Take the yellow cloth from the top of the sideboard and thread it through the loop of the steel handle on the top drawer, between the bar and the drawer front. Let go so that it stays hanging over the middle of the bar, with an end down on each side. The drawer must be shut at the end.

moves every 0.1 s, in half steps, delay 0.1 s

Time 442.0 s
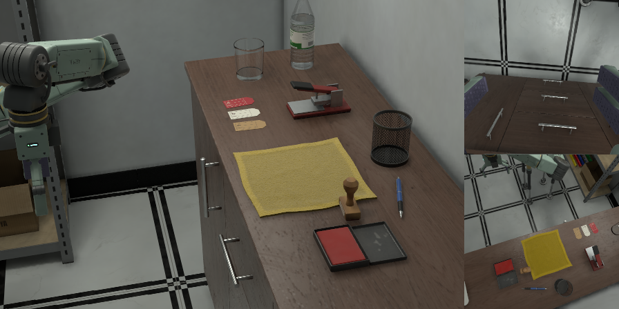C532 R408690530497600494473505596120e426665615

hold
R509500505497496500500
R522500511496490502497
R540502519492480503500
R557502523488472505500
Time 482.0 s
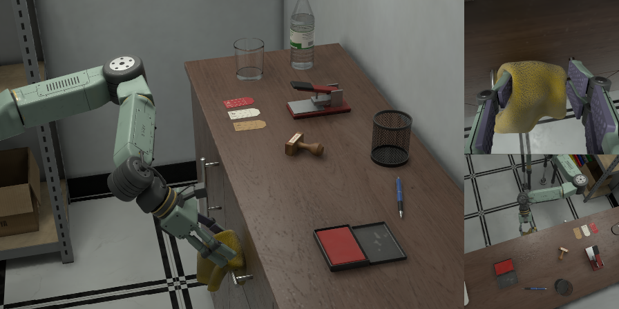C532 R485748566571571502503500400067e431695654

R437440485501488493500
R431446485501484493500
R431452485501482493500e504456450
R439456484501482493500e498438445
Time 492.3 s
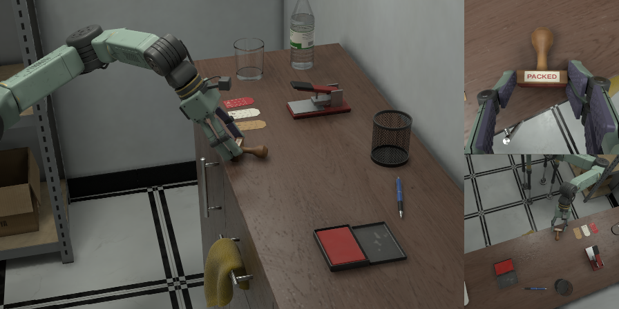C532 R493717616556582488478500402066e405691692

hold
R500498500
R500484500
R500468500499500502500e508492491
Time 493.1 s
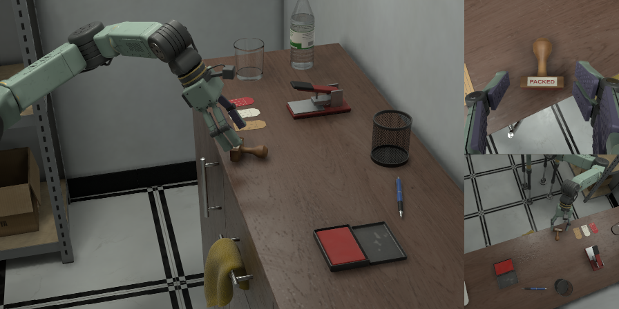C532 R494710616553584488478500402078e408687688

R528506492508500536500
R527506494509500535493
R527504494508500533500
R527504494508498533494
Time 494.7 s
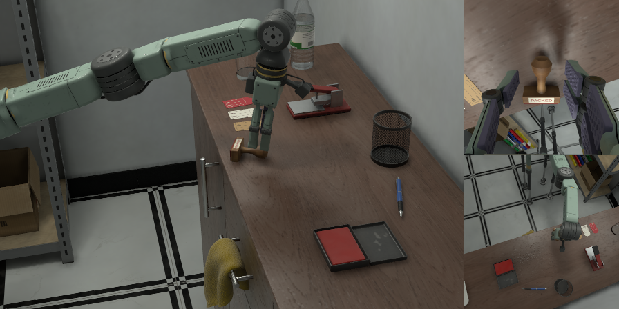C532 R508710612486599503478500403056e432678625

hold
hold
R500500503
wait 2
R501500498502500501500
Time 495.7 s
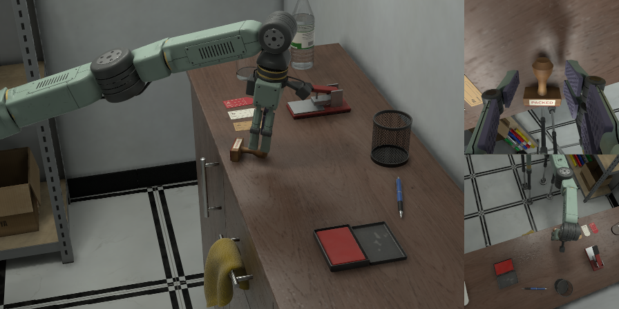C532 R509712612486599504478500402056e432678625

R498530496500500500494
R498524499
R500516500
R500512500
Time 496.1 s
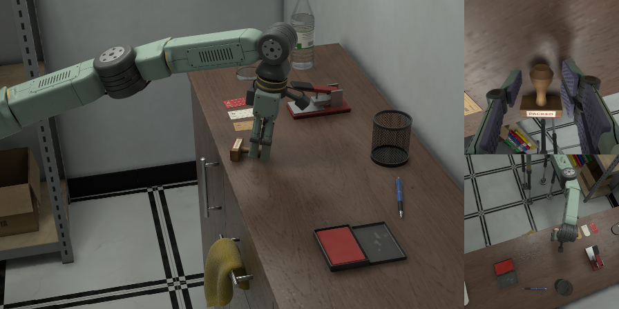C532 R508717612486599504478501402049e432679632

R501508498
R500504500
hold
hold
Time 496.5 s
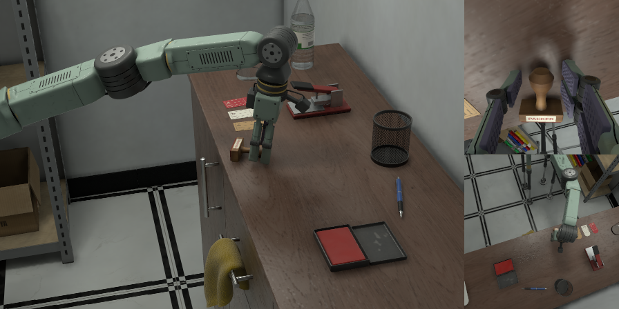C532 R508719612486599504478500402049e433680633

R500500500500500500483
hold
hold
hold
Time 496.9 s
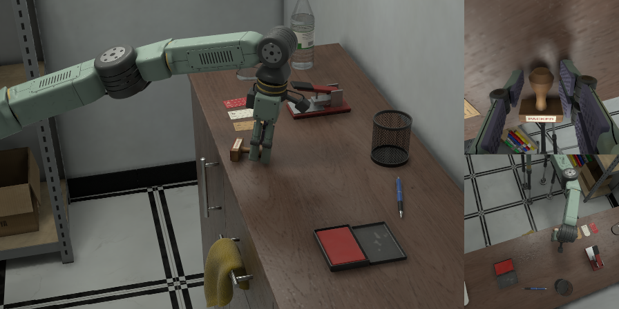C532 R508719612486599504478500402040e432680633

hold
hold
R500498500500500500484
hold
hold
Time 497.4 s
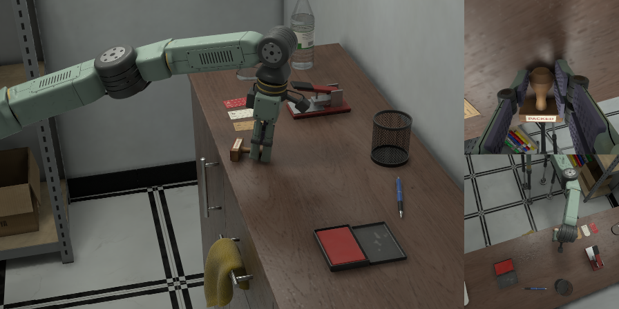C532 R508719612486599504478500402032e433680633

hold
hold
hold
hold
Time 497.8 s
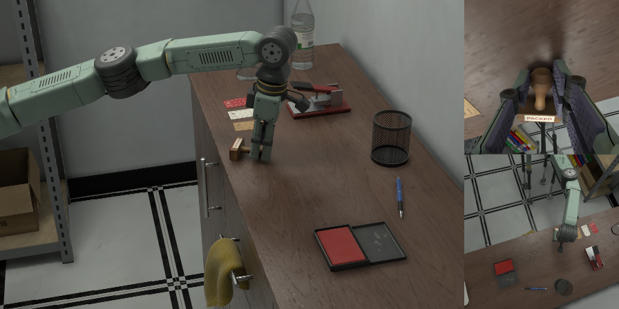C532 R508718612486599504478500402027e432680633

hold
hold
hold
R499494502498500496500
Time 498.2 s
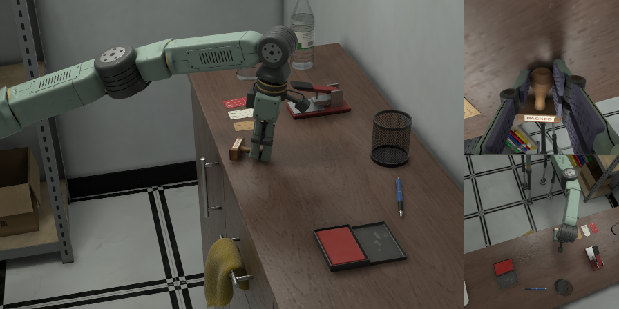C532 R508718612486599504478500402027e432680633

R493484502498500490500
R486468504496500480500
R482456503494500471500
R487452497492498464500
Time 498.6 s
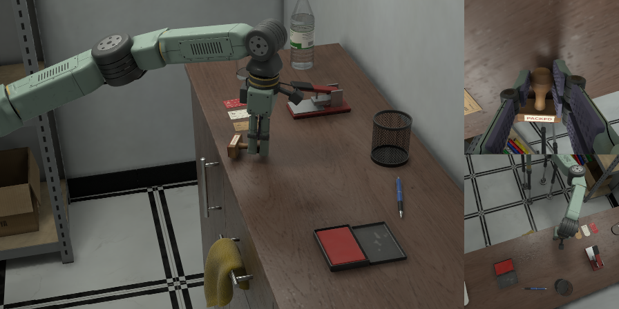C532 R507714612496600502478501402027e430677643

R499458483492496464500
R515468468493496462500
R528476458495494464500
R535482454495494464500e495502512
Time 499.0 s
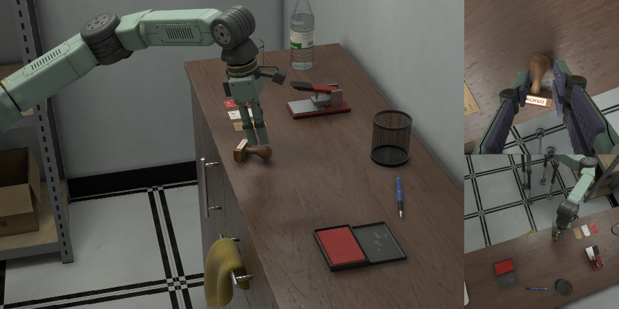C532 R507707608523597498481502402028e423671659

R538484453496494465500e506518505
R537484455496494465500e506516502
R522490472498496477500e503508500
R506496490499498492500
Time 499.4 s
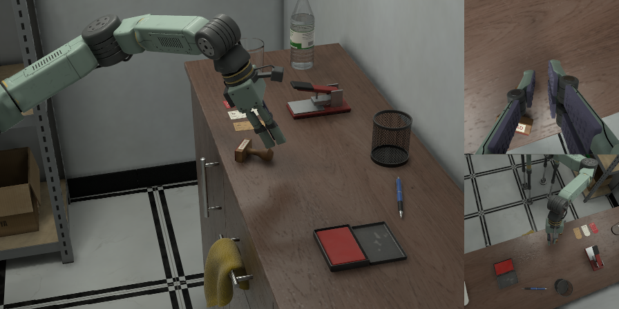C532 R514703600543590497486503401016e423673660

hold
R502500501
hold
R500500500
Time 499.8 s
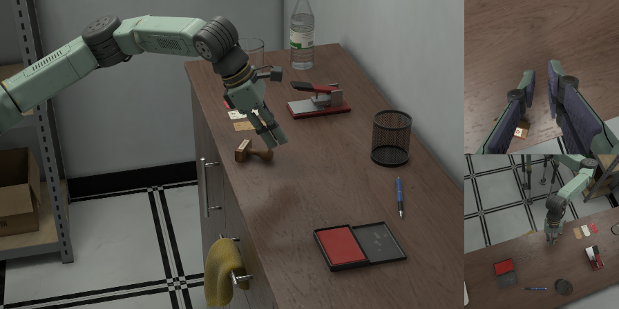C532 R515703598547588497487504401016e423673660

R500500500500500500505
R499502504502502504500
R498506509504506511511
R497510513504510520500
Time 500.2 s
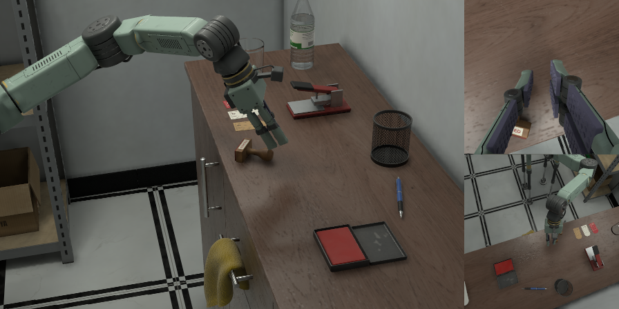C532 R515703599545589497486504401022e423673659

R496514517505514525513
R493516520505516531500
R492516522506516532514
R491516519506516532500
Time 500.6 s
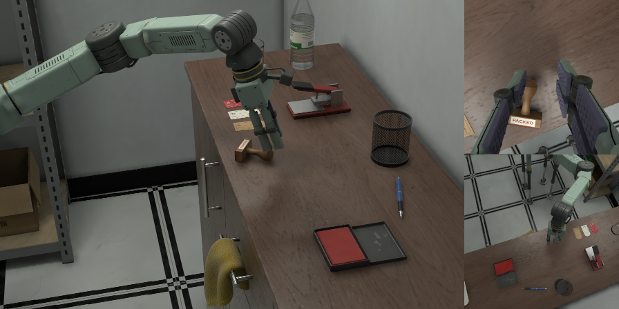C532 R514706603527596497475504403038e426674654

R493516520506516529512
R494516519508514528500
R494514519506512527507
R494510513506510521500
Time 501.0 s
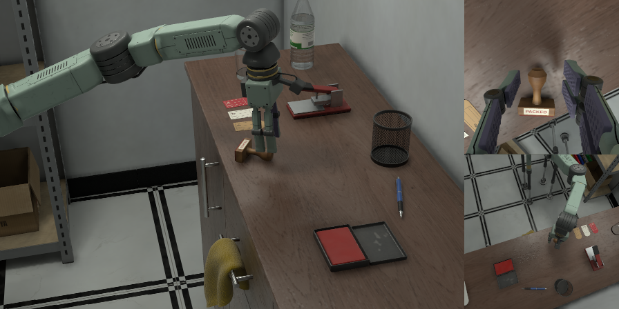C532 R512709607506600499464502407053e429676643

R496506510504508514500
R498504506503504508500
hold
hold
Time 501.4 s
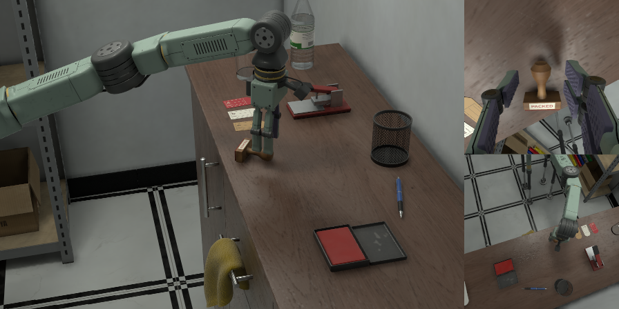C532 R512710609497600501460500408056e431677633

hold
hold
hold
R498498499
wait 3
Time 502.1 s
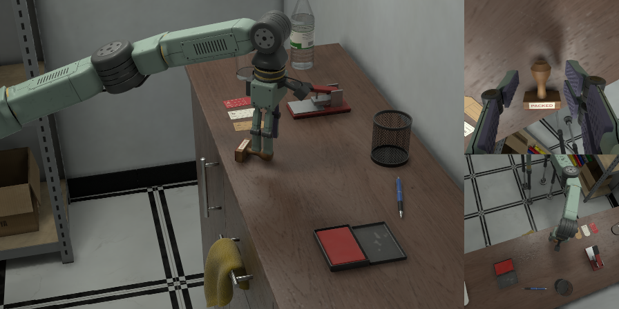C532 R511710608497600502460500408056e431677633

R500510500
R500520500500502500495
R500530503
R499534502497500500492
R499530502
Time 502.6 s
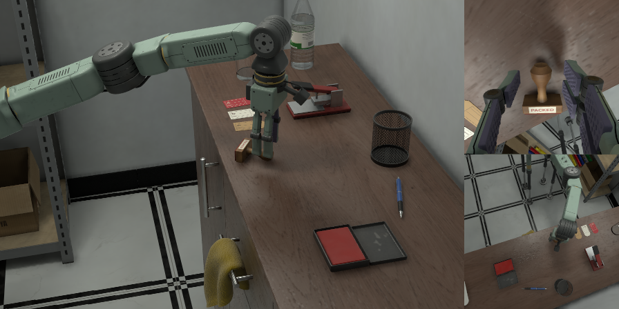C532 R511713609497600502459500409053e432679636

R499524502500500500500
R500516500
R500512500
hold
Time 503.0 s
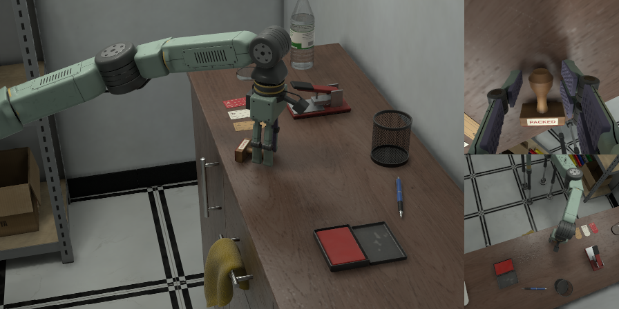C532 R511718609497600501459500409047e432681640

hold
hold
R500500500500500500487
hold
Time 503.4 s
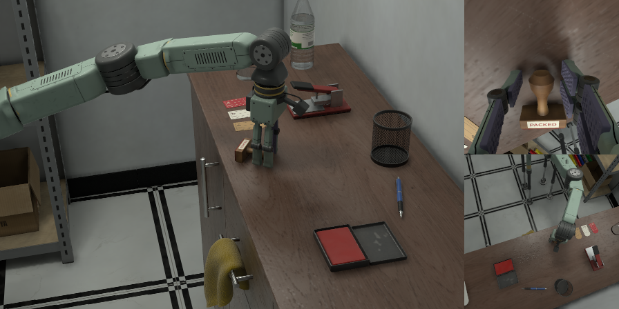C532 R511720609497600501459500409047e432681640

hold
hold
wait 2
R500500500500500500489
hold
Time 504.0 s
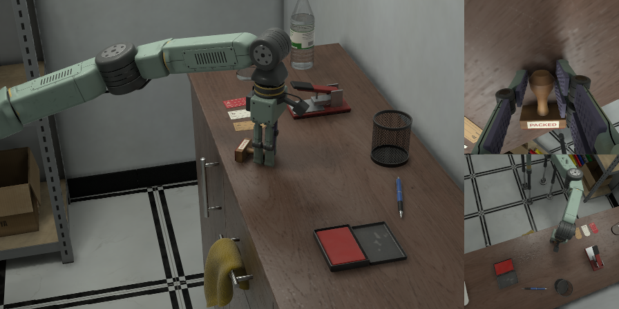C532 R511720609497600501459500409034e432681640

hold
hold
hold
hold
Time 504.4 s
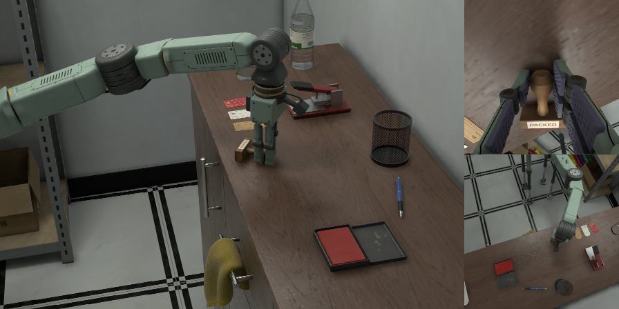C532 R511720609497600501459500409028e432681640

R500500500500500500495
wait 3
R500496500498500499500
R497492500498498496500
R496480502495498490500
R493468505493496483500
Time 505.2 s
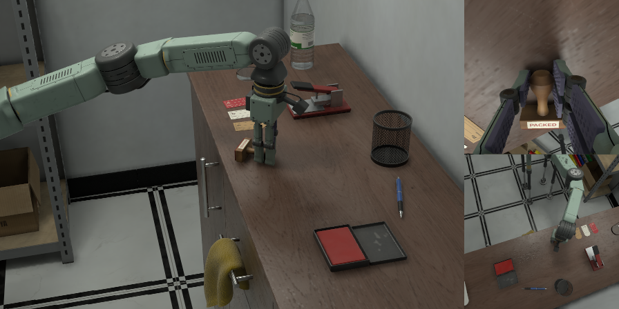C532 R511719609497600501459500409028e431681641

R492460506491496479500
R490458505490496478500
R492462503490496481500
R493472502492496485500
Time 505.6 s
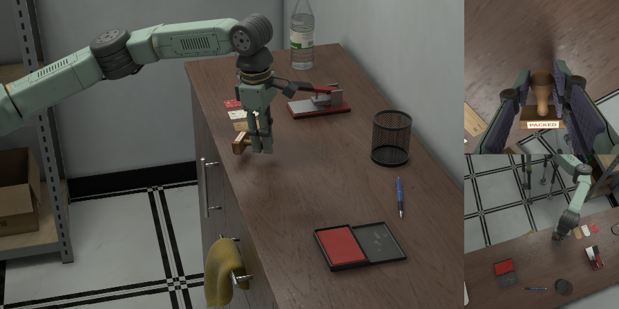C532 R510712610512599496462500407028e427678654

R494482500495498490500
hold
hold
hold
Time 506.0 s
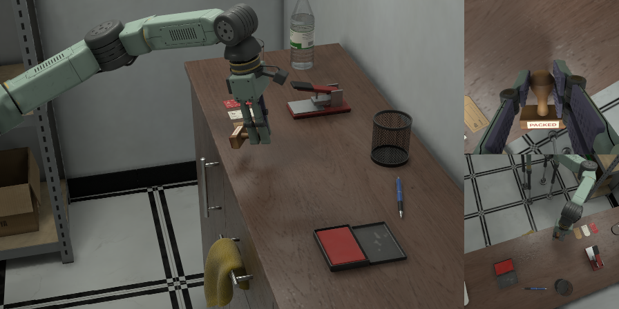C532 R508707610520598492464500407028e424676660

hold
hold
R508498491498496493500
R516494482498494485500
R523488470498492475500
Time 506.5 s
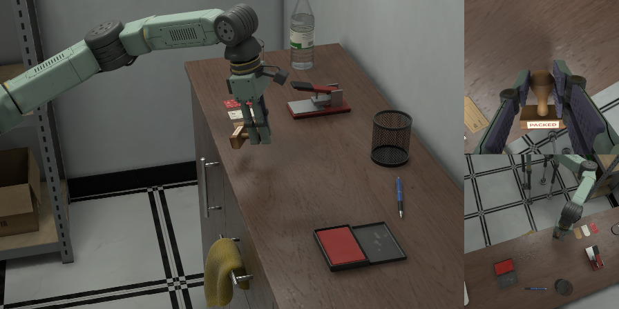C532 R509707609521597492465500406028e424676660

R531484461496488468500
R534484455495488464500
R535484456492488464500
R534484458492488464500
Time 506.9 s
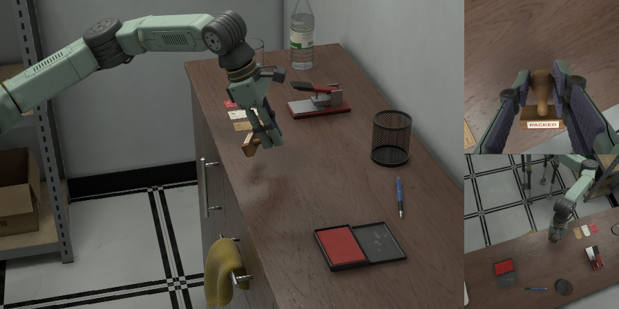C532 R515705602541591492472504404028e423675662

R534484455493488462500
R532484454495488464500
R532484457495488464500
R534484458495488464500
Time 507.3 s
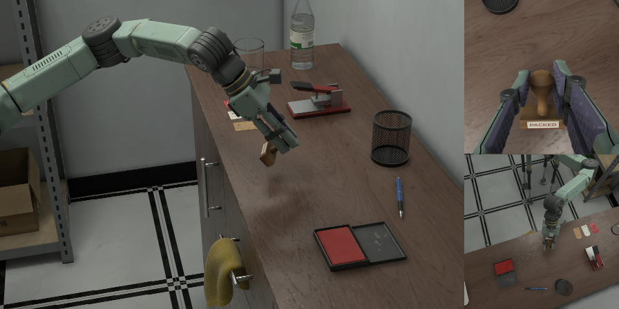C532 R521702594561579492481505402028e422675662

R534484455493488462500
R532484454493488462500
R531482455495486464500
R531484458495486464500
